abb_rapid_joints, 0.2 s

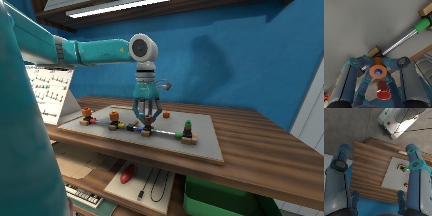R joints 123 34 -79 78 123 -98 -18, 418 -21 360, 0 0 -100, 0 100 0, 126, tips 0 -73 123, 72 0 123, 0 72 123, -72 0 123. L joints 35 80 -34 129 -97 92 0, 339 357 76, 0 1 -100, 57 -82 -1, 24, tips 0 19 123, 18 0 123, 0 -18 123, -19 0 122. Torso joints 419. Base. Head 47 19. Camera 140 68 234, 64 69 -33, 73 -68 0
T_ROB_R: MoveAbsJ [122.9,34.0,-79.3,77.6,123.1,-97.7,-18.3], vmax, fine, tool0;
T_ROB_R: g_MoveTo 126.1;
T_ROB_R: Set_thumb [0.0,-72.6,123.2];
T_ROB_R: Set_index [72.4,0.0,123.3];
T_ROB_R: Set_middle [0.0,72.4,123.3];
T_ROB_R: Set_ring [-72.4,0.0,123.3];
T_ROB_L: MoveAbsJ [35.0,79.5,-34.5,129.3,-97.0,92.3,-0.3], vmax, fine, tool0;
T_ROB_L: g_MoveTo 23.6;
T_ROB_L: Set_thumb [0.0,18.7,122.7];
T_ROB_L: Set_index [18.0,0.0,122.6];
T_ROB_L: Set_middle [0.0,-18.3,122.5];
T_ROB_L: Set_ring [-19.1,0.0,122.3];
Set_torso [419.4];
Set_base [0.0,0.0,0.0];
Set_head [47.0,19.0];

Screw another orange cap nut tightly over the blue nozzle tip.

T_ROB_L: MoveAbsJ [35.2,80.2,-35.4,129.7,-97.1,91.2,-23.6], vmax, fine, tool0;
T_ROB_L: g_MoveTo 8.6;
T_ROB_L: Set_thumb [0.0,-4.2,109.3];
T_ROB_L: Set_index [-11.5,0.0,103.2];
T_ROB_L: Set_middle [0.0,11.2,103.1];
T_ROB_L: Set_ring [9.8,0.0,104.3];
